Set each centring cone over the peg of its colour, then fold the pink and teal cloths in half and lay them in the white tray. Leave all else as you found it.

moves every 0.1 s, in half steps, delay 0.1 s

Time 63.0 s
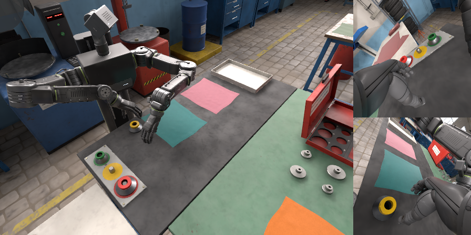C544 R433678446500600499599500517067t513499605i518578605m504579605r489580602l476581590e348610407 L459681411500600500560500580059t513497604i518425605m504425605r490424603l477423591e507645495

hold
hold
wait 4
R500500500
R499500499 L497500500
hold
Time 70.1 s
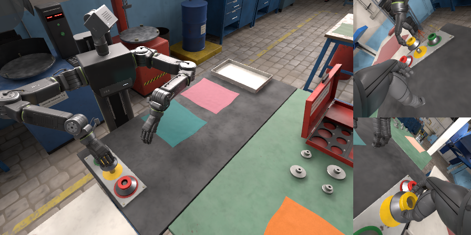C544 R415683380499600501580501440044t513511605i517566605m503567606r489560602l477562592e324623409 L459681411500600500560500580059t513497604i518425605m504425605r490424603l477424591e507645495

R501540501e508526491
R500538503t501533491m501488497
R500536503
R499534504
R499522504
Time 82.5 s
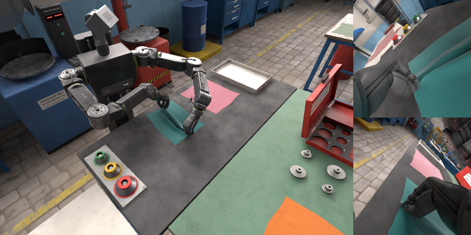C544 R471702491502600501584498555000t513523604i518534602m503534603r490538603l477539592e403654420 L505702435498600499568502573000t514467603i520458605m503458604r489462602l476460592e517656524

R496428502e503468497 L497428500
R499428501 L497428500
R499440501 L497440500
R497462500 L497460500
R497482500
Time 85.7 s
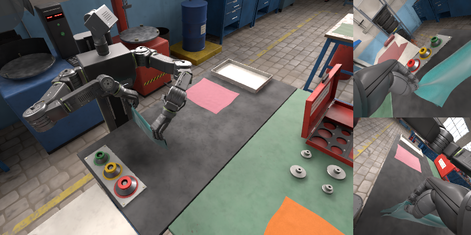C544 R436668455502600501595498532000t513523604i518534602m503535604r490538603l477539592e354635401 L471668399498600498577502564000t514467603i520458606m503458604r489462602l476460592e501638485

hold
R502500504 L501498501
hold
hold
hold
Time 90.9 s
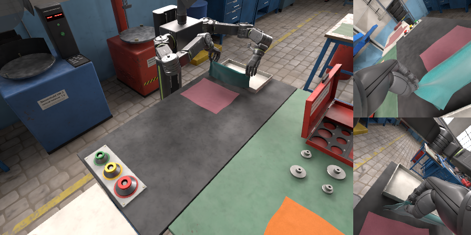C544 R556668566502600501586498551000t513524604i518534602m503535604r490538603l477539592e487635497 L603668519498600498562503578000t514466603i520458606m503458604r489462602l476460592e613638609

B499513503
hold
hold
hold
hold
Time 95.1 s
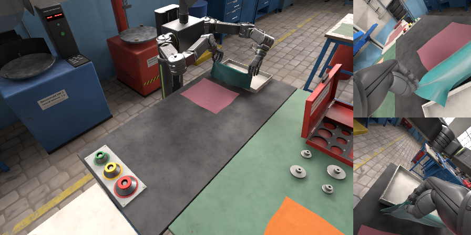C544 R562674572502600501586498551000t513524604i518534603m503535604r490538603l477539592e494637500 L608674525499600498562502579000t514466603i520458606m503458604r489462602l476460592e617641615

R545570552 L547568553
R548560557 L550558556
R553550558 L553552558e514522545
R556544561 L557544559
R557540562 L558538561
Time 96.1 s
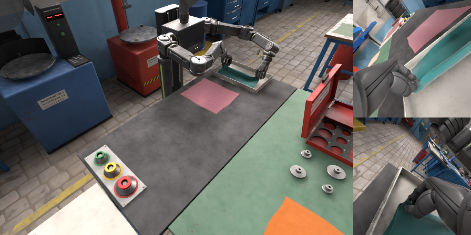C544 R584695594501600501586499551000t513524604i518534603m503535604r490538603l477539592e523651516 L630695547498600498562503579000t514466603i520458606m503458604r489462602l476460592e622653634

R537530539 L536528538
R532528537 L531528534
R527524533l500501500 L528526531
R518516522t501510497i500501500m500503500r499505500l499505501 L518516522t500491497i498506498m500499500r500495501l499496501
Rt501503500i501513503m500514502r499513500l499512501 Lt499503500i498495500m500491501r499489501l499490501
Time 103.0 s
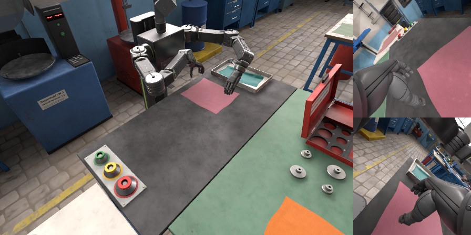C544 R524681544502600501577498564063t513501605i518577605m503577606r489577603l478576591e466644466 L571681497499600499568502573062t512498605i517423606m503423606r489422602l477422591e584642588

hold
hold
hold
hold
hold
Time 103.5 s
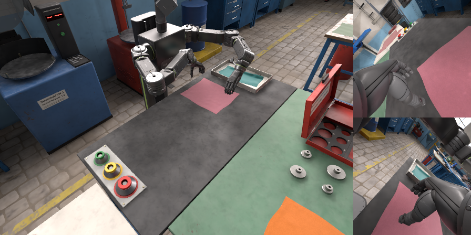C544 R524681545502600501577498564063t513501605i518577605m503577606r489577603l478576591e466644467 L571681498498600498568502573062t512498605i517423606m503423606r489422602l477422591e584642588

R497518503 L494516500
R494538500500502500500 L491536498500502500500
R493564502500504500500 L487564496500504500500
R492578500 L486580495500506500500
R492586500500504500500 L486588495
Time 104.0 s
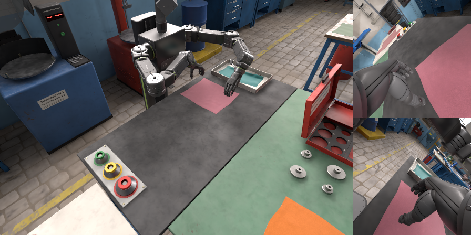C544 R524686545501600501577498563063t513501605i518577605m503577606r489577603l478576591e465647467 L570686497498600498569503573062t512498605i517423606m503423606r489422602l477422591e584644587

R492586500500504500500 L486584495500504500500e491540486
R493572502 L489570498
R494554503 L493554499
R496538502 L496538502
R499526501 L499528501
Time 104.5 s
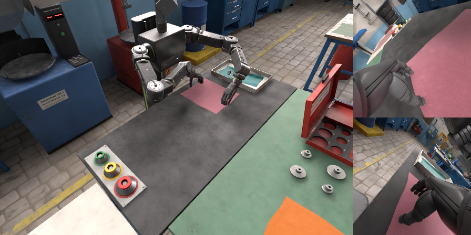C544 R523702545501600501579498561063t513501605i518577605m503577606r489577603l478576591e463658467 L568702496498600499571502571062t512498605i517423606m503423606r489422602l477422591e583652585

R499516501
hold
hold
L499506501500502500500m501499500
Rt501501500
hold
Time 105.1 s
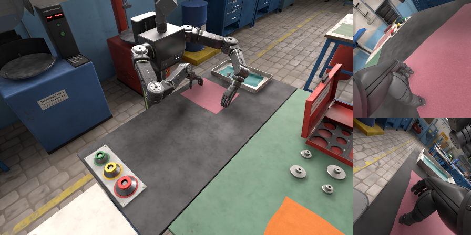C544 R523705545501600501579498561064t512501604i518577605m503577605r489577603l478576591e463660468 L568705496498600499571502571063t513499605i517423606m503424606r489422602l477422591e582653585

Rm501500500
R500504500t501506500i500495500m501495500r500496500l499493501 Lt500495500i500504500m500505500r500505500l500505501
R500506500
R501508501t500507500m500495500l499493501 Li500504500r500505500
R503508503t500503501i500495500m500495500r500496500l500495500 L499508501t500494500i500504500m500505500r500505500l500506500
R504508504r500495500l500495500 Li500504500r500505500
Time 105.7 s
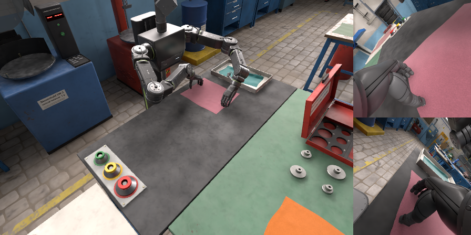C544 R523705545501600501579498561062t512501604i518573605m503576605r489573603l477569592e463660468 L568705496499600498571502570060t513499604i517427605m503424605r490427602l477427592e582654585

R506506505t500503500i500495500m500495500 Li500504500r500505500l500505500
R504506504t500502500i500495500m500495500r500495500l500495500 Lt500498501i500504500r500505500l500505500
R504506504i500495500m500495500r500495500l500495500 Li500505500m501500500r500505500l500505500
R504506504i500495500m500495500r500495500l500495500 L500506503i500505500r500505500l500505500
R506506505i500495500m500495500r500494500l500495500 Lt500499500i500505500r500505500l500505500
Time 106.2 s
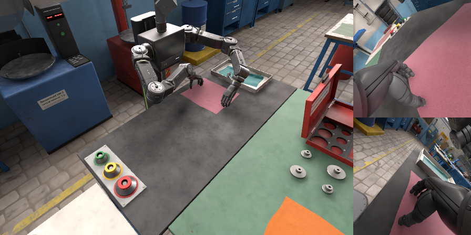C544 R524705546502600501579498561061t512498604i518569605m503572605r489567603l477562592e464660468 L568705496499600498571502570058t513500604i517432606m503425605r490434602l477435592e582654584

R506506505i500495500m500495500r500494500l500495500 Li500505500r500505500l500505500
R506506505i500495500m500495500r500494500l500495500 Li500506500r500505500l500505500
R504506504i500495500m500495500r500494500l500494500 Lr500505500l500505500
R504506504i500495500m500495500r500494500l500494500 Li500506500r500505500l500505500
R505506507i500495500m500495500r500494500l500494500 Lt500497500i500503499r500496500l500496500
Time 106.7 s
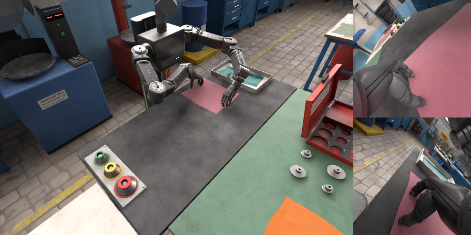C544 R525705547502600501579498561056t512498604i518564605m503567605r489558603l476555592e465661469 L568705496498600498571502570057t513500604i517436606m504425605r490442602l477442592e582654585

R505506507i500495500m500495500r500494499l500494500 Lt500489501i500506499m500503500r500494500l500491500
R506504505i500495500m500495500r500494499l501494500 L500504503t500481500i500510498m500505500
R504504504i500495500m500495500r500494500l501494500 Lt501476499i500512498m500507500l500496500
R504504504i500495500m500495500r500495500l500494500 Lm500506499
R502504504i500496500m500495500r500495500l500494500 Lt501478497i500507498m500506499r500503500l500503500
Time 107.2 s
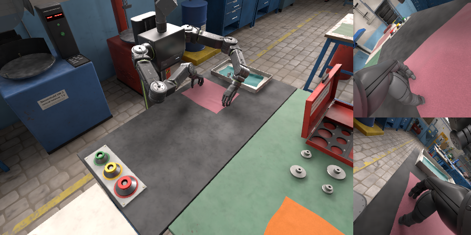C544 R526705548502600501579498561048t512499604i518558605m503561605r489549602l477545592e467661470 L569705497499600499571502570045t513494605i517445604m504428605r490438602l477436592e582653585

R502504504i500496500m500495500r500494500 Lt501479496i500507498m500508499r500507500l500507500
R502504504i500496500m500495500r500495500 Lt501481496i500507499m500508500r500508500l500508500
R502504504i500496500m500495500r500495500 Lt501485497i500506500m500507500r500507500l500507500
R502504504i500495500m500495500r500496500 Lt501490498i500506500m500507500r500506500l500506500
R503504506i500495500m500494500 Li500506499m500507499r500506500l500506500
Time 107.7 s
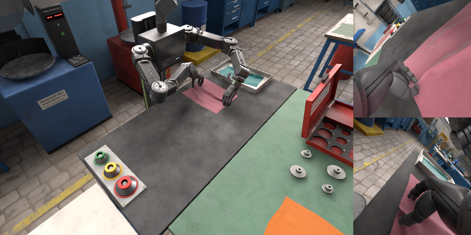C544 R527705548502600501579498561043t512500604i518553605m503556606r489541602l477539592e468661470 L568705496498600498571502570011t514470601i517455603m504437604r490445602l477444592e582654585

R504504504i500494500m500494500 Lt500494498i500507498m500507499r500506500l500505500
Ri500494500m500494500 Lt500493498i499508498m500507499r500505500l500505500
R500504503i500494500m500494500 Lt500492498i499508498m500506500r500504500l500504500
R500504503i500493499m500493499 Lt501492497i499509497r500503500l500503500
Ri500493498m500498499 Lt501490497i499510497m500504500r500503500l500503500
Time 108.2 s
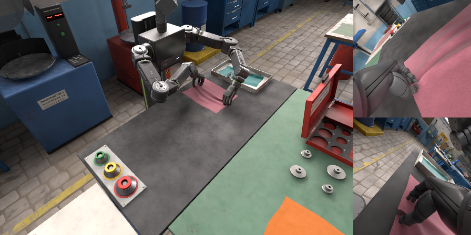C544 R528705549502600502579498561036t512501604i518547606m503551606r489538602l477539592e469661471 L568705496498600498571503570005t513469602i517457604m504445604r490453602l477451592e582654585

Ri500493498 Lt501489496i499511496m500504499r500503500l500503500
Li499512496r500503500l500503500
L500502503t502487495i499512495m500503499r500503500l500503500
Rt501507500i500501500m501498499r500502500l500503500 Li499512495l500503500
Rt501515500i499498499m501496499 Lt502486495i500513494m500502500r500502500
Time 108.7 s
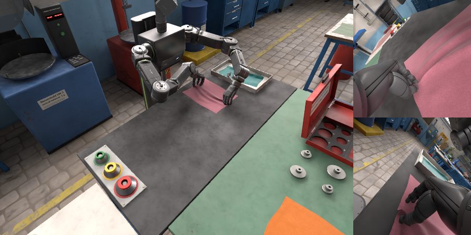C544 R529705550502600501579498561031t512501604i518539604m503550605r489538602l477539592e470661471 L568705496498600498571503570002t512469603i517458605m504451603r489458602l477456592e582654585

Rt501522499i499494497m501494498r500501500l500502500
Rt502526497i499490496m500491498r500498500l500499500
Rt502525496i499491496m500491498 Lm500501500r500501500l500501500
Rt502520496m500492499
Rt501515496m500493499 Lt504486495
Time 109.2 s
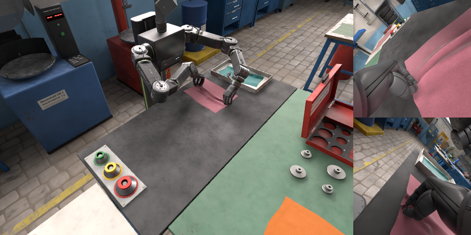C544 R528705549501600501579498561005t513519603i516532601m504541603r489538602l477541592e470661471 L568705496498600498571502570001t511469602i515458605m504453603r489459602l477458592e582654585

Rt502516496m500494499 Lm500501500r500501500
Rt502516496
R500502500t502517496 Lt504485495
Rm501499500
Ll500501500
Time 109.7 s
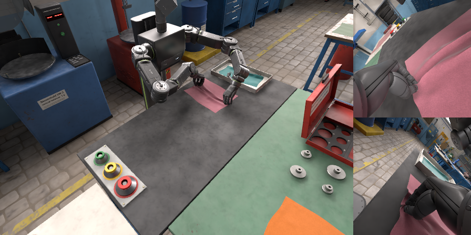C544 R528705549501600501579498561000t513522603i517533602m503534603r489538602l477540592e470661471 L568705496498600498571502570001t511469603i515458605m504454603r489461602l477459592e582654585

hold
Rm500498499 Li501515494m500501500
hold
Lr500501500
Lt502484494m500502500l500501500
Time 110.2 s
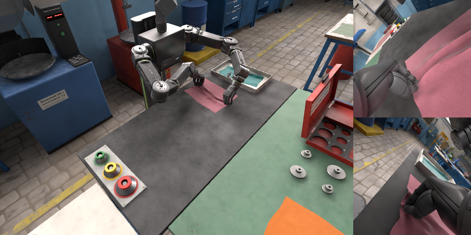C544 R528705549501600501579498561000t513522604i517533602m504535604r489538602l477540592e470661471 L568705496498600498571502570000t513469603i519459605m504454603r489461602l477460592e582654585

hold
hold
Lt502483494
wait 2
R500496503 L499496501i496513494
R500484503 L499484501m500502499
R500472503 L499472501
R499460501 L499460501
R497448500 L497446500
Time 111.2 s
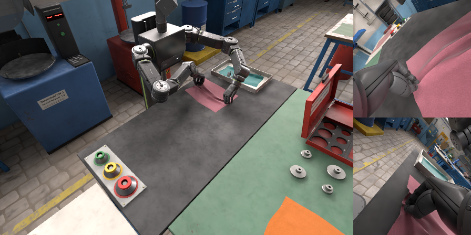C544 R529703549501600501579498561000t513524603i517534602m504535603r489538602l477540592e470660471 L568703496498600499571502570000t511467603i519459605m504455604r489462602l477460592e583653585

R497432500 L497432500e503466500
R499428501 L497428500e503462500
R499432501 L499432501e503462497
R497452503 L499452501
R499472501 L499472501
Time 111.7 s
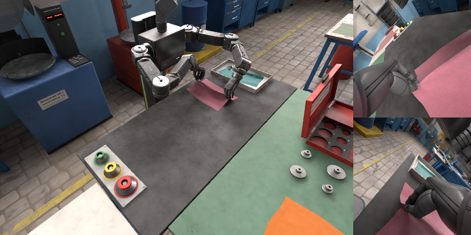C544 R529691549501600501579498561000t513524603i517534602m504535604r489538602l477540592e472652470 L568691496498600498571502570000t511467603i519459605m504455604r489462602l477460592e584646585

hold
hold
L499498501
hold
R497494500 L499494501
R497476500500502500500 L499476501
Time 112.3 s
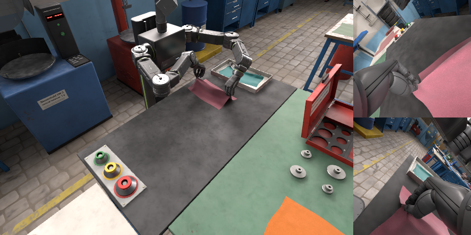C544 R529687549501600501579498561000t513524603i517534602m504535604r489538602l477540592e472650470 L568687496498600499571502570000t511467603i519459605m504455604r489462602l477460592e584645585

R497452497500504500500 L497452500500502500500
R492426488500512500500 L497424492500504500500
R483412471500516500500 L496410480500506500500
R469420439500516500500 L496418459500502500500
R459438414500512500500 L494436444500496500500
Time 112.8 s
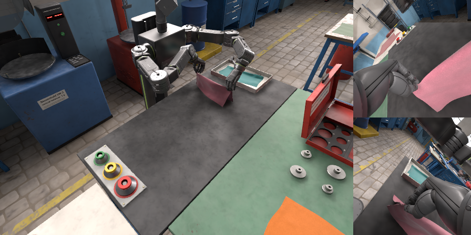C544 R527676547501600501583498556000t513524603i517534602m504535604r489538602l477540592e471643469 L568676495498600498573503569000t511467603i519459605m504455604r489462602l477460592e583640584

R459460409500508500500 L494458441
R465474422 L493474451499494499500
R478488453 L496488472499496499500
R489494479
hold
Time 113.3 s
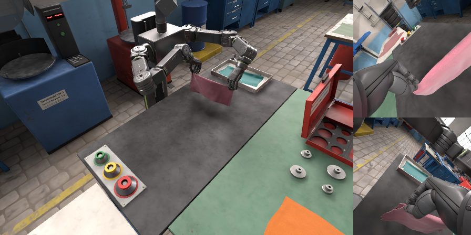C544 R521668531502600502585498552000t513524603i517534602m504535604r489538602l477540592e454640463 L567668485498600499571502571000t511467603i519459605m504455604r489462602l477460592e578636573

L500498503
hold
hold
hold
hold
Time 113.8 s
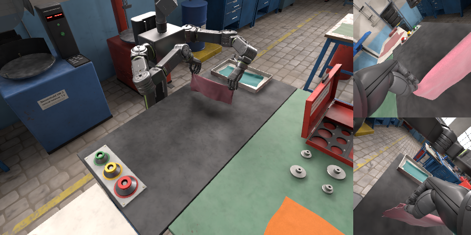C544 R520668531502600501585498552000t513524603i517534602m504535604r489538602l477540592e452640462 L567668485498600498570503571000t511467603i519459605m504455604r489462602l477460592e577636573

hold
hold
hold
hold
hold
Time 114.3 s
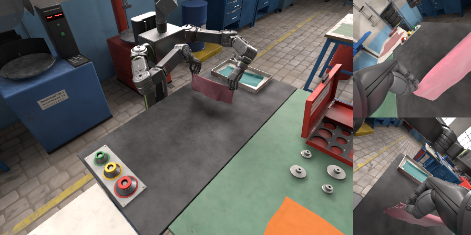C544 R520668531502600501585498552000t513524603i517534602m504535604r489538602l477540592e453640462 L568668485498600498570503571000t511467603i519459605m504455604r489462602l477460592e577636573

hold
hold
hold
hold
hold
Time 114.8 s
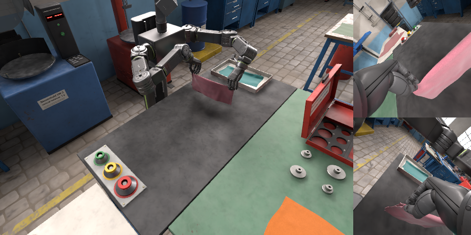C544 R520668531502600501585498552000t513524603i517534602m504535604r489538602l477540592e453640462 L568668485498600498570503571000t511467603i519459605m504455604r489462602l477460592e577636573

hold
hold
hold
hold
B500501500
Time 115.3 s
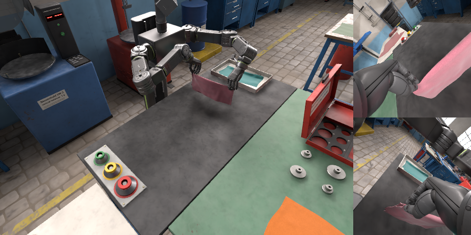C544 R520668531502600501585498552000t513524603i517534602m504535604r489538602l477540592e453640462 L568668485498600498570503571000t511467603i519459605m504455604r489462602l477460592e577636573

B500508500
B500520500
L503498506500500500500 B500535499
B500548499
B500558500
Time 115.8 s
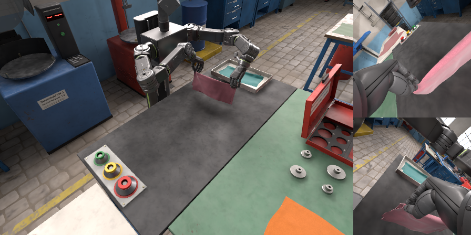C544 R529668539502600501585498552000t513524603i517534602m504535604r489538602l477540592e462640472 L576668493498600499571502571000t511467603i519459605m504455604r489462602l477460592e586636582

B500563500
B500563499
B500560499
B500552500
B500541500
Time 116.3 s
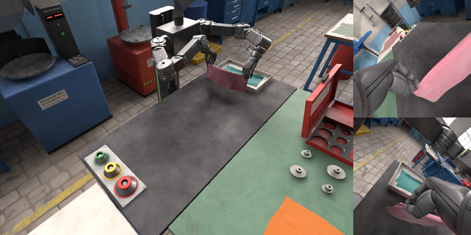C544 R549668560501600501585498552000t513524603i517534602m504535604r489538602l477540592e479640489 L596668513498600498571502571000t511467603i519459605m504455604r489462602l477460592e604636599

B500527500
B500512500
hold
hold
hold
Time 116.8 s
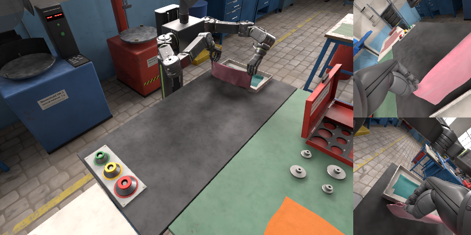C544 R556668566502600501585498552000t513524603i517534602m504535604r489538602l477540592e487640498 L602668519498600499571502571000t511467603i519459605m504455604r489462602l477460592e612636607

hold
hold
hold
hold
hold
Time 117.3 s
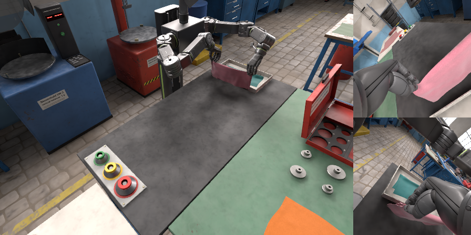C544 R556668566502600501585498552000t513524603i517534602m504535604r489538602l477540592e488640498 L603668520498600499571502571000t511467603i519459605m504455604r489462602l477460592e612636608

hold
hold
hold
hold
hold
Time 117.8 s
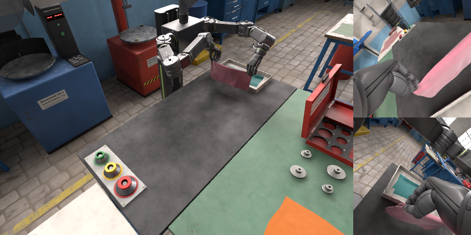C544 R556668566502600501585498552000t513524603i517534602m504535604r489538602l477540592e487640498 L603668520498600499571502571000t511467603i519459605m504455604r489462602l477460592e612636607

hold
hold
hold
hold
hold
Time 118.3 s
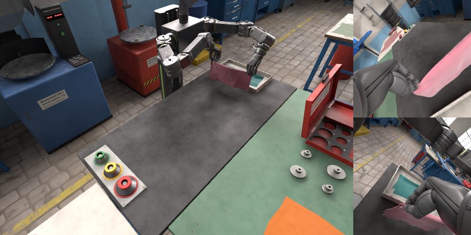C544 R556668566502600501585498552000t513524603i517534602m504535604r489538602l477540592e487640498 L603668520498600499571502571000t511467603i519459605m504455604r489462602l477460592e612636607

hold
hold
hold
hold
hold
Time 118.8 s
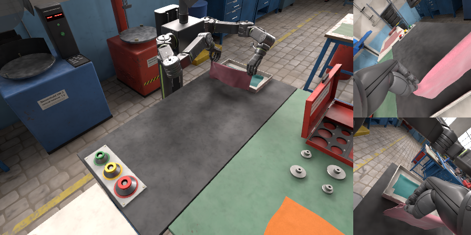C544 R556668566502600501585498552000t513524603i517534602m504535604r489538602l477540592e487640498 L603668520498600499571502571000t511467603i519459605m504455604r489462602l477460592e612636607

hold
hold
hold
hold
hold
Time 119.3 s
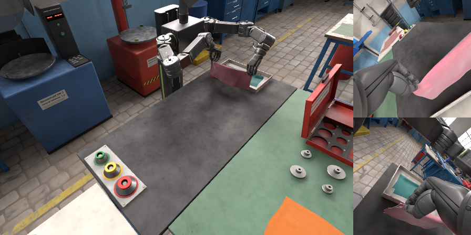C544 R556668566502600501585498552000t513524603i517534602m504535604r489538602l477540592e487640498 L603668520498600499571502571000t511467603i519459605m504455604r489462602l477460592e612636607

hold
hold
hold
hold
hold
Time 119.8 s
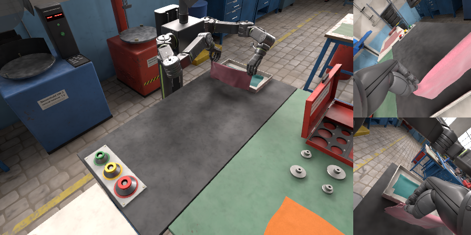C544 R556668566502600501585498552000t513524603i517534602m504535604r489538602l477540592e487640498 L603668520498600499571502571000t511467603i519459605m504455604r489462602l477460592e612636607

hold
hold
hold
hold
hold
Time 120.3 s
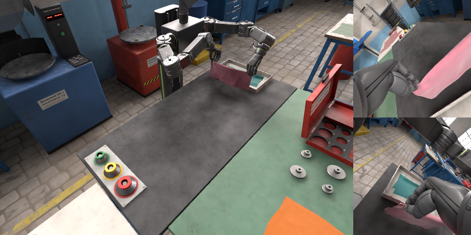C544 R556668566502600501585498552000t513524603i517534602m504535604r489538602l477540592e487640498 L603668520498600499571502571000t511467603i519459605m504455604r489462602l477460592e612636607

R509518514 L509518514
R521540527 L520540526
R535564542500502500500 L533564541
R545576552 L542576549500502500500
R550578558 L550576556
R554572562 L553570561
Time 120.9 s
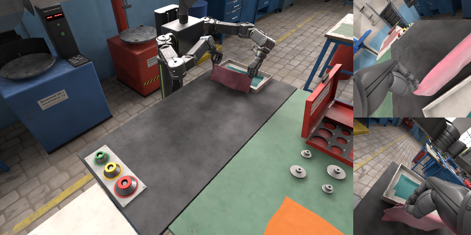C544 R560677571501600501586498552000t513524603i517534602m504535604r489538602l477540592e495644500 L607677524498600498571502571000t511467603i519459605m504455604r489462602l477460592e616641613

R557560565 L557560565e521526548
R563550568 L561550566
R564544569 L563544568
R564540569 L564540569
R561538566 L561538566
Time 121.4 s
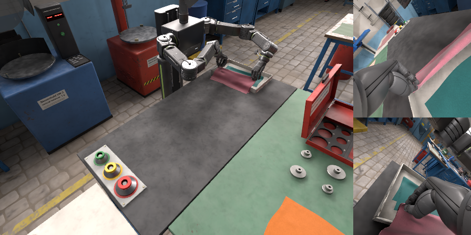C544 R573689584501600501586499551000t513524603i517534602m504535604r489538602l477540592e512652508 L619689537498600498571502570000t511466603i519459605m504455604r489462602l477460592e620647624

R558536564 L558536561
R552534555 L551534554
R545532549 L543530547
R539530540 L539528543
R534526536i499495497r500501500 L533524535i497512494
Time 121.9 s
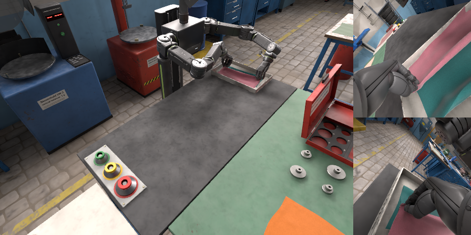C544 R585697596501600501586499552000t513524603i517534602m504535604r489538602l477540592e525657519 L632697549498600498571503570000t511466603i519459605m504455604r489462602l477460592e622651632

R523518526t501510497i500501500m499504500r500505501l499504501 L521518524t503491496i498506497m500499500r499495500l499496500
Rt500503500i501513503m499512502r499513501l498511501 L511508512t502503500i499492501m500492501r499489501l499488501
Rt500497501i501523504m499520502r500517500l499517500 Lt502512501i500486500m500489501r500483500l499480501
Rt500495502i500520502r500515499 Lt502514502i499485500m500489501r500488500l500486500
R499498499i500514500m500511500r501509499l501508499 Lt501512502i499488500r501494499
